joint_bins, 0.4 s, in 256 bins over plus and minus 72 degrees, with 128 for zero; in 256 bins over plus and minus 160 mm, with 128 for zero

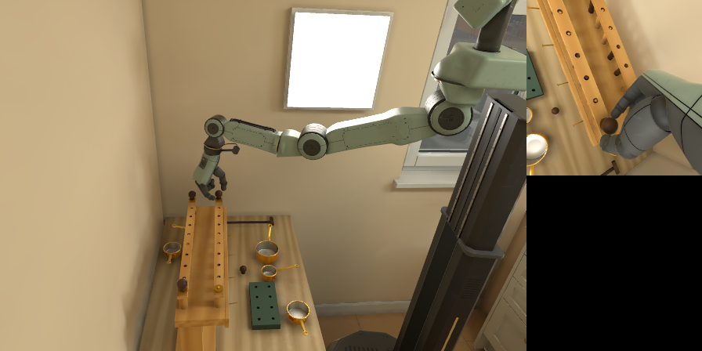R joints 10 62 35 9 -90 -53, 782 -110 351, -32 -31 -90, 66 61 -44, 19, tips 19 30 149, 20 83 150, 8 52 90, -13 48 80. Torso joints 833. Base. Camera 571 1096 1147, 3 -86 -51, -100 -7 5

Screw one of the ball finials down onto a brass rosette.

127 133 117 132 124 71 42 128 128 128 128 128 128 128 128 128 128 128 128 128 128 128 128
